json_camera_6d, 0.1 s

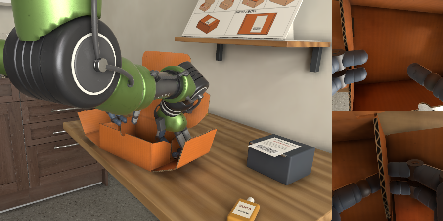R 27 124 771, 14 89 43, 75 19 -63, 0, tips 0 -8 129, 12 7 130, -12 7 129. L -114 42 848, 24 95 20, 72 -3 -70, 44, tips 0 31 129, 12 -30 130, -12 -31 131. Base. Camera 1135, 3 -97 -26
{"right": {"position": [0.027, 0.124, 0.771], "rotation": [0.647, -0.410, 0.643, 0.750, 0.189, -0.634], "gripper": 0.000, "thumb": [0.000, -0.008, 0.129], "index": [0.012, 0.007, 0.130], "middle": [-0.012, 0.007, 0.129]}, "left": {"position": [-0.114, 0.042, 0.848], "rotation": [0.656, -0.307, 0.689, 0.716, -0.035, -0.697], "gripper": 0.044, "thumb": [0.000, 0.031, 0.129], "index": [0.012, -0.030, 0.130], "middle": [-0.012, -0.031, 0.131]}, "base": [0.000, 0.000, 0.000]}

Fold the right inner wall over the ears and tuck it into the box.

{"right": {"position": [0.025, 0.129, 0.772], "rotation": [0.650, -0.393, 0.650, 0.750, 0.194, -0.633], "gripper": 0.001, "thumb": [0.000, -0.010, 0.129], "index": [0.012, 0.009, 0.130], "middle": [-0.012, 0.009, 0.129]}, "left": {"position": [-0.115, 0.051, 0.850], "rotation": [0.659, -0.300, 0.690, 0.710, -0.057, -0.702], "gripper": 0.049, "thumb": [0.000, 0.031, 0.129], "index": [0.012, -0.036, 0.134], "middle": [-0.012, -0.035, 0.133]}, "base": [0.000, 0.000, 0.000]}
